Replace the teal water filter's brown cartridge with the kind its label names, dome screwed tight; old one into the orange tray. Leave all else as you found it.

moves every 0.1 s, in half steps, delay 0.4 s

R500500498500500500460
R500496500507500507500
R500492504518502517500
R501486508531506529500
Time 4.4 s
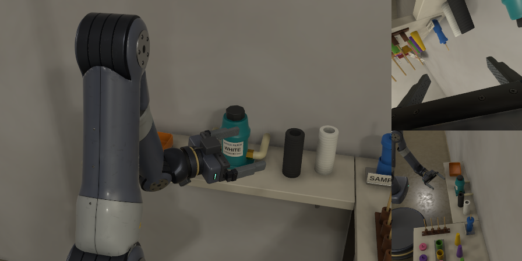C533 R527651471590507543459484590110e468566419

R499484512540508541500
R499482514546510546500
R499482516546514548500
R498482518546516548500
R498482522548520548500
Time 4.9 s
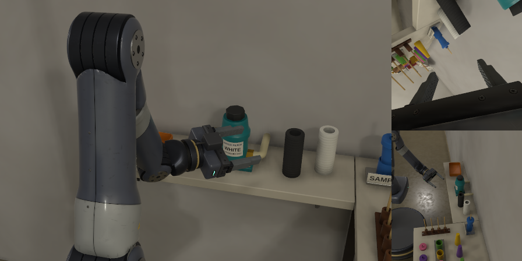C533 R527649473589517542468458585070e466563410

R498486522546522548500
R498488524544524546500
R498486524544528546500
R498488526542530546500
R499490528540532547500
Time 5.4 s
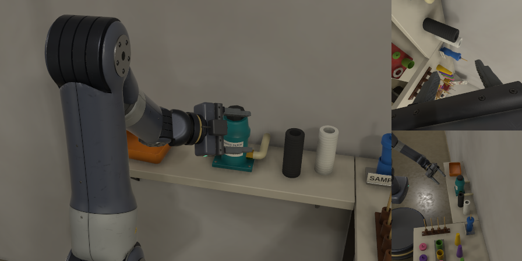C533 R526644479584538539509420559070e463560399

R497490528540534545500
R496492526538538543500
R497494528536540543500
R497496528534540543500
R497494528534544541500
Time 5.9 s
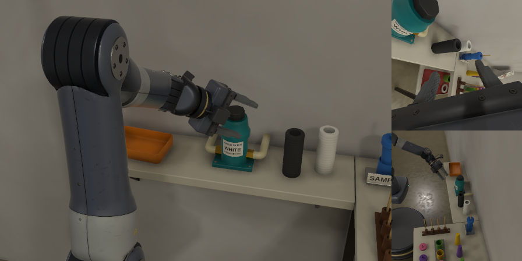C533 R525641487574558535556419516070e463560398

R497496530532548541500
R495498531530548540500
R495498531528550540500
R497498528525552538500
R497500528523552536500
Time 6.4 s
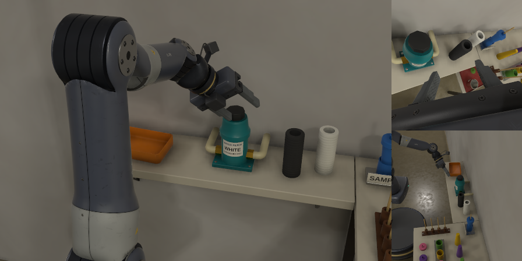C533 R524640495561574528579450464070e466561404

R495500529521554534500
R495500529519556534500
R497502528517558535500
R496504526515558533500
R494506525511558531500
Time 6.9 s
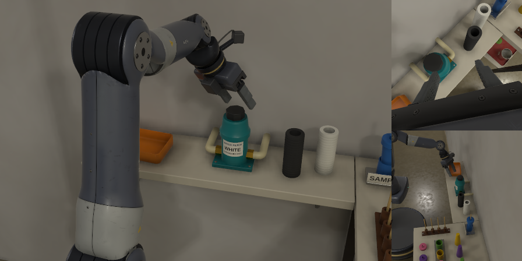C533 R523640503545587521560488421070e470564414

R494506523509562531500
R496506522507564530500
R496508520504562528500
R494510521502564526500
R494510519500564524500
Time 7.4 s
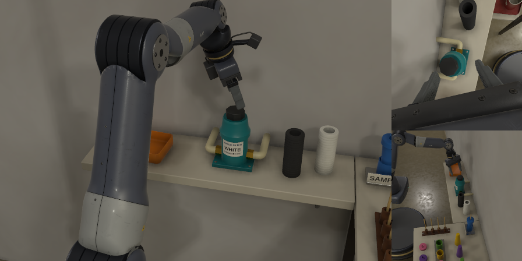C533 R521641511526596512507510401070e476570425

R495510514498562524500
R497508510496554520500
R499506506495538514500
R496504504497522508500
R498500500500510502500
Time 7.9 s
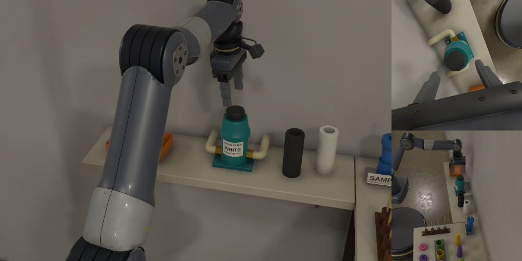C533 R520644517506600503447506415070e482579437

hold
hold
hold
hold
hold
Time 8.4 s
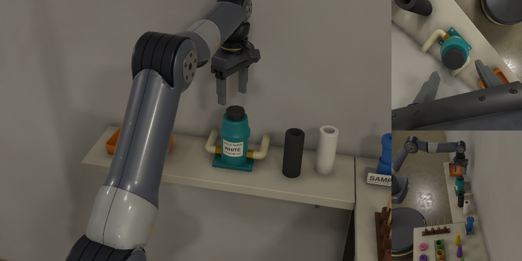C533 R519645518500600500431500427070e485582440

R500496496
hold
R500498496
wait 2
R506512495
R512530495500500500492
R512542495
R510542497
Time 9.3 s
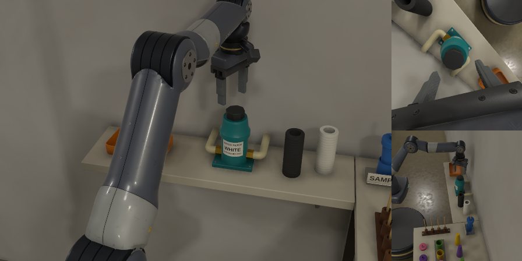C533 R519645518500600500432500427070e484582440

R506538497
R502530498
R500516498
hold
hold
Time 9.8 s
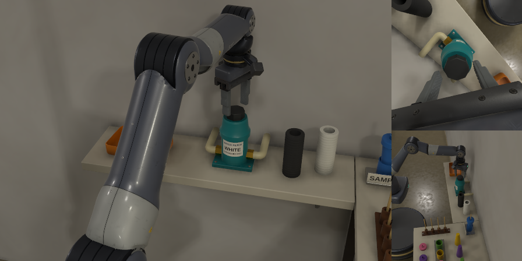C533 R522655517500600500432500427062e486584441

R500498496500500500476
hold
R500498498
hold
hold
